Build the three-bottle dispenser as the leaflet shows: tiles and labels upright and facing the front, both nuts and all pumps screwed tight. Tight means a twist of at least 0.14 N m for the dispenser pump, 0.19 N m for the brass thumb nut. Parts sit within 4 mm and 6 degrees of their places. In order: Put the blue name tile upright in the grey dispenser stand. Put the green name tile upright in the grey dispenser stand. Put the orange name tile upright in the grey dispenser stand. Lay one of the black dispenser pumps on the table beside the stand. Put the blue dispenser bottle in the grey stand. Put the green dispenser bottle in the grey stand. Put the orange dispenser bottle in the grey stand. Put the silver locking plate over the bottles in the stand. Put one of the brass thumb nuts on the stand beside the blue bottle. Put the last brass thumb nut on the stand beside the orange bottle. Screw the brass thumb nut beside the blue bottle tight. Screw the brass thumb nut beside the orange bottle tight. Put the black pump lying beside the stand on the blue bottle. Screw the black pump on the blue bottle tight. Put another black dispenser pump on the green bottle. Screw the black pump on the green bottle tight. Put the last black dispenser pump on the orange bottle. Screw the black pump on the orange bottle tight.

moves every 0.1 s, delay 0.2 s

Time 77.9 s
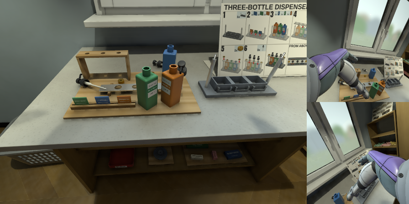C540 R555479317464556575583483553096t515488623i521606624m504606625r487607622e612477227 L441493315575562523512521403096t515512623i521394624m504394625r487393622e387532245 E492540

hold
R500498500 L500498500
R500495499e499494497 L500494499e501496501
R500490499e499488495 L500490499e502492501
R500485498e499482495 L500485499e503487501
R500481499e498478495 L500481499e503483501
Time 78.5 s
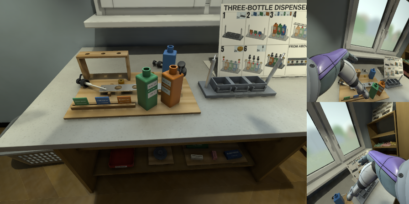C540 R555479317464556575583483553096t515488623i521606624m504606625r487607622e612477227 L441492315575562523512521403096t515512623i521394624m504394625r487393622e387533245 E492541

R500477500e497476494 L500477499e504480502
R500475500501500500500e497476494 L500475500501500500500e505479503
R500475500e498476495 L500475500e504478502
R500479500e498477496 L500479500e503479500
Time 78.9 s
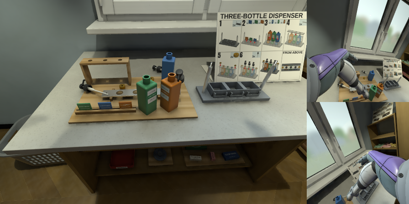C540 R555478319464556575583482553096t515488623i521606624m504606625r487607622e611476227 L441491317575562523512521403096t515512623i521394624m504394625r487393622e388534249 E492540

R500480500e498477496 L501480500e503480500
R500480500e498477496 L500480500e503480500
R501481500e499478497 L500481500e502480499
R500479500e499478497 L500479500e502479499
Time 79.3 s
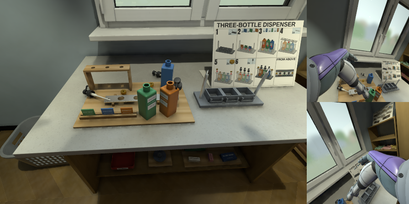C540 R555478321464555575583482553096t515488623i521606624m504606625r487607622e609475228 L440491319575562524512522403096t515512623i521394624m504394625r487393622e390534252 E492540

R500479500e498478497 L500480500e502480500
R500479500e498478497 L500479500e503480501
R500480500e498478497 L500480501e503480500
R500478500e498477497 L500478501e503478500
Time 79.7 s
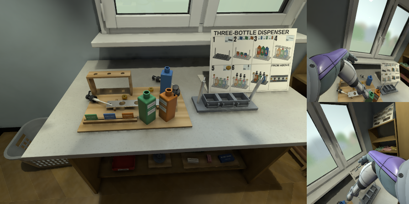C540 R554478323464555575583482553096t515488623i521606624m504606625r487607622e608475228 L440491321575562524512522403096t515512623i521394624m504394625r487393622e390534253 E492540

R500478500e498477497 L500478500e503478500
R500476500e498476496 L500476499e503477500
R500477500e498476496 L500477500e502478500
R500478500e498477497 L500478500e502478500
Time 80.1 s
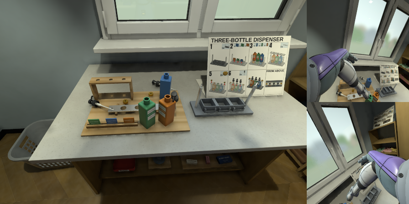C540 R554477325464555575583482553096t515488623i521606624m504606625r487607622e607474229 L440490323575562524512522403096t515512623i521394624m504394625r487393622e391534256 E492540

R500479500e498477497 L500479500e502479500
R500480500e498477496 L500480500e502480499
R500478499e498476496 L500478500e502478499
R500478499e498476496 L500478500e503478499
